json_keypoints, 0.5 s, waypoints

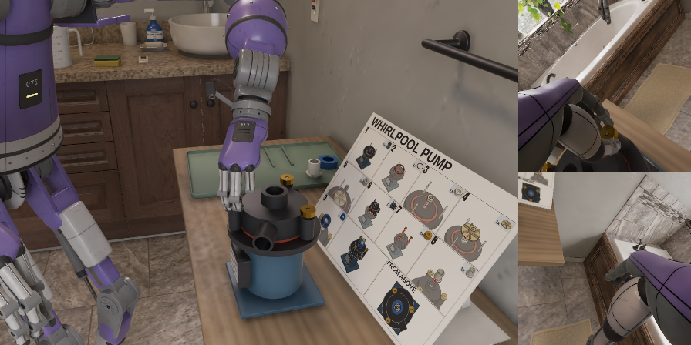R 391 -344 222, 0 0 -100, 100 0 0, 96, tips 15 -12 123, 21 106 124, 4 106 125, -13 107 122. L 489 13 201, 0 0 -100, -28 96 0, 16, tips 20 -30 124, 23 -63 125, 5 -59 124, -10 -44 55. Base. Camera 828 -572 596, -40 80 -45, 89 45 1
{"right": {"points": [391.4, -344.0, 342.0, 333.4, -344.0, 222.0, 449.4, -344.0, 222.0], "thumb": [15.0, -12.0, 123.1], "index": [21.1, 105.6, 124.2], "middle": [4.0, 106.3, 125.3], "ring": [-12.5, 106.7, 121.6]}, "left": {"points": [488.8, 13.3, 320.9, 484.3, 30.2, 200.8, 494.3, -4.2, 200.9], "thumb": [20.3, -30.1, 124.1], "index": [23.4, -62.7, 125.2], "middle": [5.2, -59.1, 123.8], "ring": [-9.9, -43.6, 55.5]}, "base": [0.0, 0.0, 0.000]}

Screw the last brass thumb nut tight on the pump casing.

{"right": {"points": [391.4, -344.5, 341.7, 333.4, -344.5, 221.7, 449.4, -344.4, 221.7]}, "left": {"points": [488.7, 11.8, 321.2, 481.2, 30.4, 201.3, 496.6, -5.7, 201.1], "thumb": [20.8, -28.4, 124.3], "index": [24.3, -65.0, 125.4], "middle": [5.0, -61.3, 124.0], "ring": [-9.9, -43.1, 55.6]}, "base": [0.0, 0.1, 0.000]}
